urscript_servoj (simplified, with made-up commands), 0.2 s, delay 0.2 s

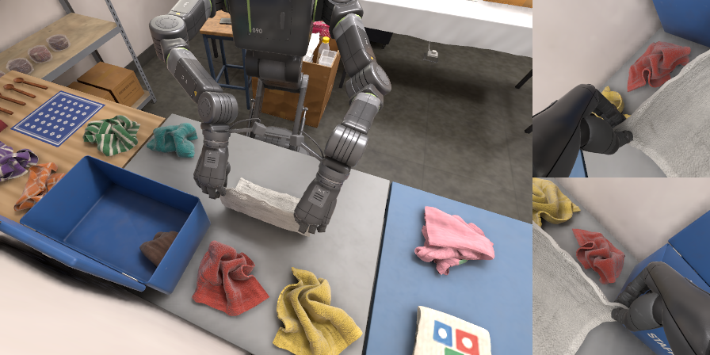R joints 95 2 -96 51 64 -62 56, 680 17 930, 0 0 -100, 100 2 0, 0, tips 13 38 125, 17 51 126, 4 51 125, -12 47 122, -28 49 109. L joints 77 25 -49 49 58 -67 -5, 714 243 930, 0 0 -100, -95 32 0, 0, tips 16 -36 125, 19 -52 126, 4 -50 125, -12 -47 122, -28 -49 109. Torso joints 261. Base. Camera 978 214 1514, -53 -13 -84, -24 97 0
right: servoj([1.6596, 0.0377, -1.6708, 0.8914, 1.1241, -1.0896, 0.9751])
right: rq_move(255)
right: set_thumb([0.013, 0.038, 0.125])
right: set_index([0.017, 0.051, 0.126])
right: set_middle([0.004, 0.051, 0.125])
right: set_ring([-0.012, 0.047, 0.122])
right: set_little([-0.028, 0.049, 0.109])
left: servoj([1.3514, 0.4327, -0.8530, 0.8527, 1.0193, -1.1617, -0.0802])
left: rq_move(255)
left: set_thumb([0.016, -0.036, 0.125])
left: set_index([0.019, -0.052, 0.126])
left: set_middle([0.004, -0.050, 0.125])
left: set_ring([-0.012, -0.047, 0.122])
left: set_little([-0.028, -0.049, 0.109])
set_torso([0.261])
set_base([0.000, 0.000, 0.0000])

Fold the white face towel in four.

right: servoj([1.6526, 0.0557, -1.6847, 0.9418, 1.0876, -1.0807, 1.0253])
right: set_thumb([0.017, 0.063, 0.115])
right: set_index([0.019, 0.037, 0.120])
right: set_middle([0.005, 0.045, 0.122])
right: set_ring([-0.012, 0.048, 0.122])
left: servoj([1.3133, 0.4667, -0.8525, 0.9316, 0.9949, -1.1471, -0.0219])
left: set_thumb([0.018, -0.062, 0.115])
left: set_index([0.020, -0.038, 0.120])
left: set_middle([0.004, -0.045, 0.122])
left: set_ring([-0.012, -0.046, 0.122])
left: set_little([-0.028, -0.050, 0.109])
